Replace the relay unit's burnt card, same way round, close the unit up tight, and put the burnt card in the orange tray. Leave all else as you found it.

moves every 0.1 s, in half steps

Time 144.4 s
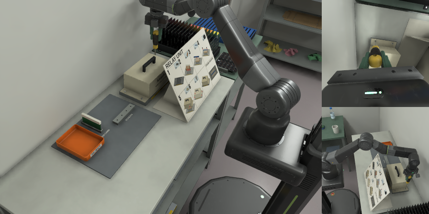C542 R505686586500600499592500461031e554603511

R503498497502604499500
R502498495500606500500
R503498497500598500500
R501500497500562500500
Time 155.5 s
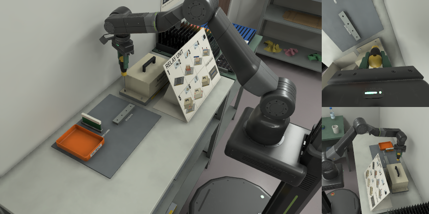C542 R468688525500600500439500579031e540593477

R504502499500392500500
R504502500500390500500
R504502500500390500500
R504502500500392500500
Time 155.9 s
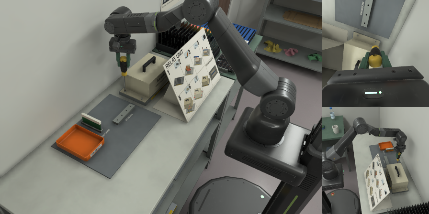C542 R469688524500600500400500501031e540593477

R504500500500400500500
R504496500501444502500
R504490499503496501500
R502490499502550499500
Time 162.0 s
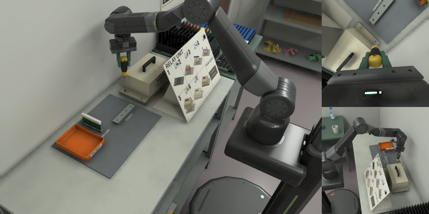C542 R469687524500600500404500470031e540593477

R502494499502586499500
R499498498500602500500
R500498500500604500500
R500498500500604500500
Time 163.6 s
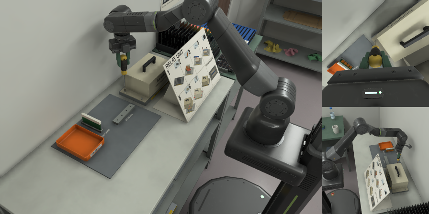C542 R469687525501600500593500538031e540593478

R504498499501606502500
R504498499501606502500
R504496499500606500500
R504498499500604500500
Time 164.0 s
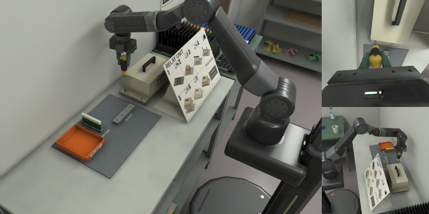C542 R469687525500600500592500461031e540593478

R504498499500604500500
R504498499500606500500
R504498499500598500500
R504502499502562499500
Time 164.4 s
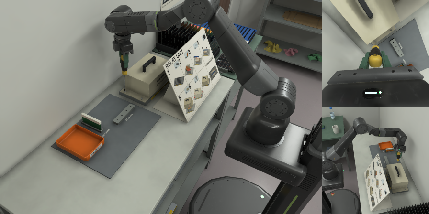C542 R469687525500600499540500408031e541593478

R502504499
R501504497500504500500
R502504499
hold
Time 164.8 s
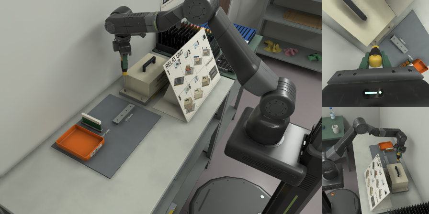C542 R469688525500600500530500405031e540593478

hold
R502502499500456500500
R501502502500412500500
R501502502500392500500
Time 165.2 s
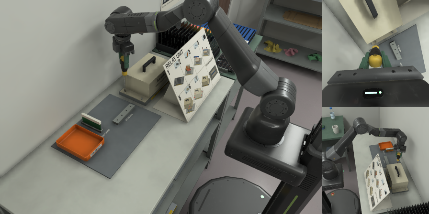C542 R469688525500600500566500424031e540593478

R500502500500392500500
R500502500500392500500
R500502500500392500500
R500502500500390500500
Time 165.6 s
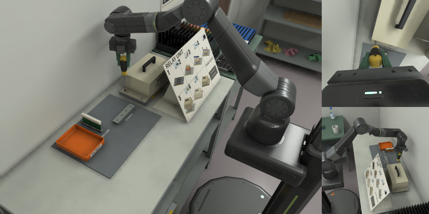C542 R469688525500600500600500494031e540593478

R501502497500390500500
R501502497500392500500
R501502497500392500500
R501502497500392500500
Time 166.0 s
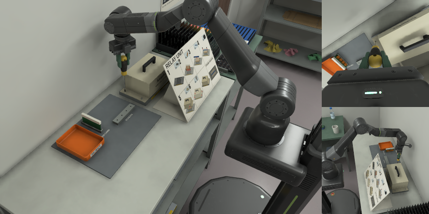C542 R468688525500600500574500567031e540593478

R501502497500392500500
R501502497499390498500
R501502497499390498500
R504502499500392500500
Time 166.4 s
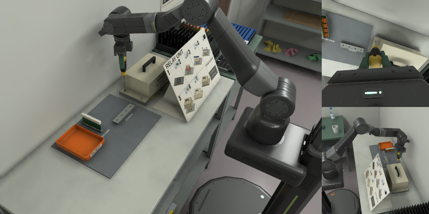C542 R468688525500600500503500600031e539594477

R506502498498392501500
R504502499500392500500
R504502499500392500500
R504502499500390500500
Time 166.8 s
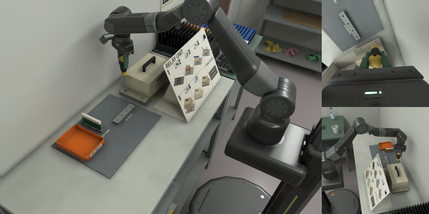C542 R468688524500600500431500572031e540593477

R504502499500390500500
R504502499500392500500
R504502499500392500500
R504502500500392500500
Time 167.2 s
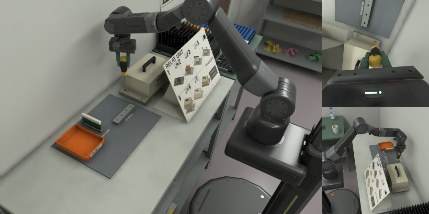C542 R469688524500600500400500501031e540593477

R504500500500400500500
R504496500500442500500
R504490499500496500500
R502490499500550500500
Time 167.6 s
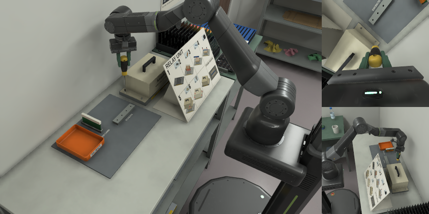C542 R469687524500600500403500475031e540592477

R502494499502586499500
R500498500502602499500
R499498498500604500500
R500498500500604500500
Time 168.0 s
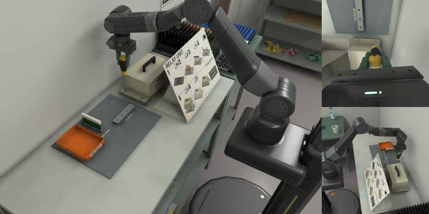C542 R469686524500600500412500547031e540593477

R501498502500606500500
R500498500500606500500
R502498499500606500500
R502498499500604500500
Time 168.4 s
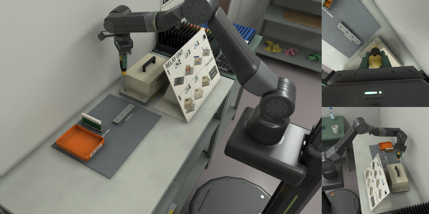C542 R468687525500600500472500596031e540593477

R501498502502604499500
R501498502502606499500
R503498501500606500500
R503498501500606500500
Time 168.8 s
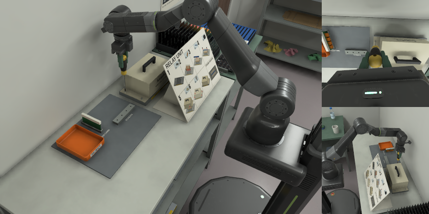C542 R468687525500600500548500588031e540593477

R503498501500604500500
R503498501500604500500
R504496500501606502500
R504496500503606501500
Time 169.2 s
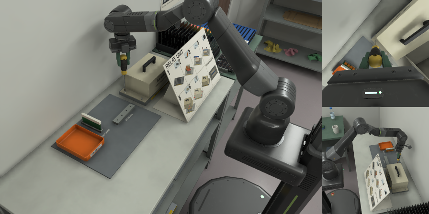C542 R469686525500600500596500528031e540593478

R504498499500606500500
R504500499500604500500
R504498500500604500500
R504498499500606500500
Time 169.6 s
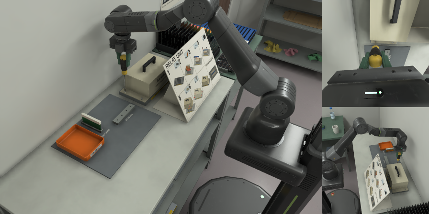C542 R469686525500600500588500453031e540593478

R504498499500606500500
R504498499500606500500
R504498499502598499500
R504500499502562499500
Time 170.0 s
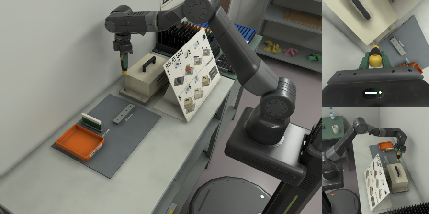C542 R469687525500600500540500408031e541592478

R501504497500522500500
R501506497
R502504499
R502502499
hold
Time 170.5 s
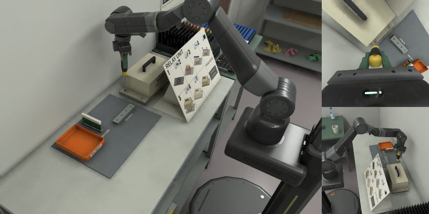C542 R469688525500600500530500405031e540593478

hold
R502502499500456500500
R502502499500412500500
R500502500500394500500
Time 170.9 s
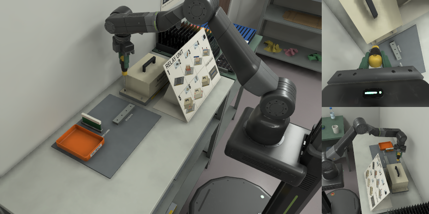C542 R469687525500600500558500419031e540593478

R500502500498392501500
R500502500498392501500
R500502500498392501500
R499502498500390500500
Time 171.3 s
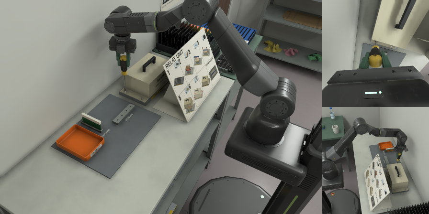C542 R469687526500600500600500494031e540593478

R501502497500390500500
R501502497500392500500
R501502497498392501500
R501502497498392501500
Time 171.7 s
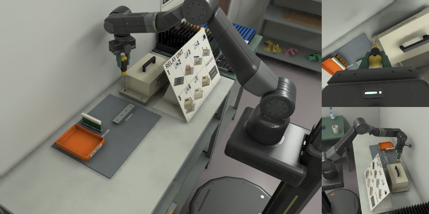C542 R468687525500600500580500560031e540594478

R501502497498392501500
R503502497500390500500
R503502497500390500500
R503502497500392500500
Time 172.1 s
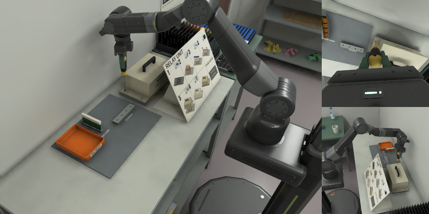C542 R468687525500600500503500600031e540593477

R503502497499392498500
R503502497499392498500
R504502499500392500500
R506502498498390501500
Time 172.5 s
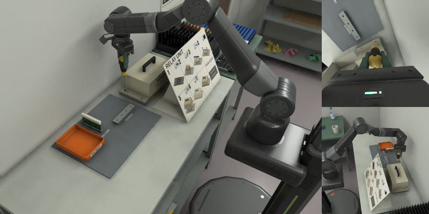C542 R468687524500600500431500572031e540593477

R504502500500390500500
R504502499500392500500
R504502499500392500500
R504502500500392500500
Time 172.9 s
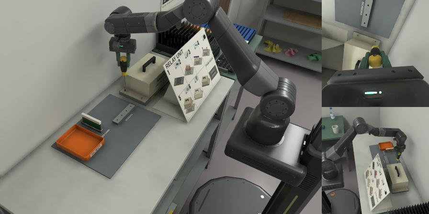C542 R469687524500600500400500501031e540593477

R504500500500400500500
R504496500500442500500
R502490499500496500500
R502490499500550500500
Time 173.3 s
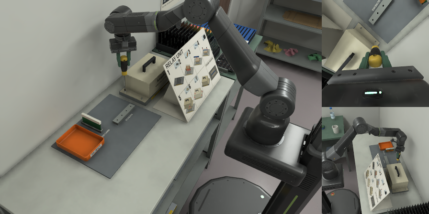C542 R469687524500600500405500470031e540592477

R502494499500586500500
R502498499500602500500
R500498500502604499500
R500498500502604499500
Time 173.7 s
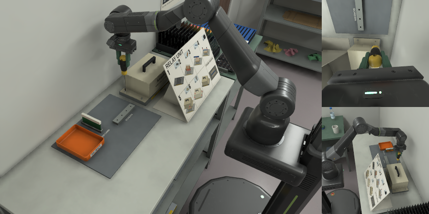C542 R469686524500600500412500547031e540592477

R500498500500606500500
R500498500500606500500
R500498500500606500500
R502498499500604500500
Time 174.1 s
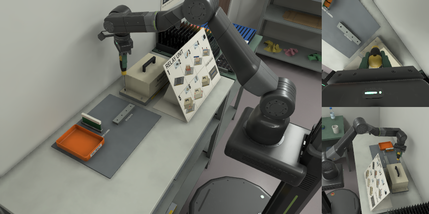C542 R468686525500600500472500596031e540593477

R503498501500604500500
R503498501500606500500
R501498502500606500500
R503498501500606500500
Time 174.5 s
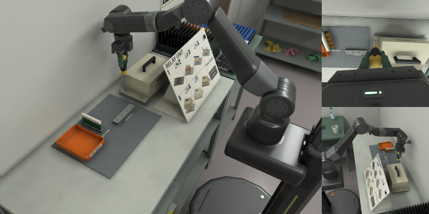C542 R468686525500600500548500588031e540593478

R503498501500606500500
R503498501500604500500
R503498501502604499500
R504498500502606499500
